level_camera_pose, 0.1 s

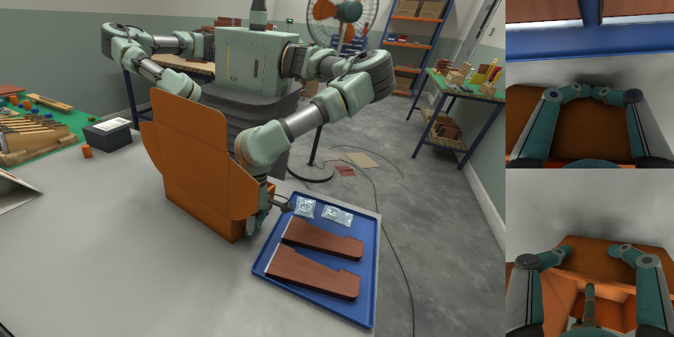R -172 418 583, 1 95 -32, 91 12 39, 75, tips 0 -39 147, 34 19 147, -49 29 146. L 24 467 434, -1 100 -1, 2 -1 -100, 6, tips 0 11 141, 9 0 141, -10 -8 139. Base. Camera 476, 4 55 84, 100 -8 0
R457604396501595468591512539075t500500500i500500500m500500500 L506617359499600499502499400006t500500500i500500500m500500500 B500500500

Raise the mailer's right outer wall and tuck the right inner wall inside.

R457608396490596474591520537062t500505498i492496498m505496501 L507621359500600500502500400000t500498500i492499497m505505500
